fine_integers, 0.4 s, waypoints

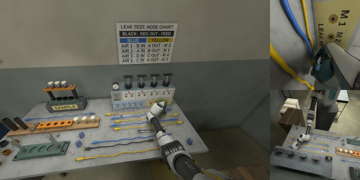R 564 -530 848, -18 -72 -67, 97 -24 1, 1, tips 16 36 104, 18 60 109, 6 44 66, -9 40 59, -21 40 53. Base. Head -22 33. Camera 82 -35 1499, 77 -31 -56, -38 -93 1
56357,-52983,84752,19579,15231,-8687,100,1569,3619,10382,1782,6047,10916,621,4390,6573,-941,3986,5860,-2128,4007,5333,0,0,0,-3847,5779

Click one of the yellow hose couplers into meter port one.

56173,-53012,84636,19638,15270,-8737,0,2069,5819,8982,2382,3347,8816,621,4490,6273,-1041,4086,5660,-2128,4107,5132,3,-19,3,-3849,5787
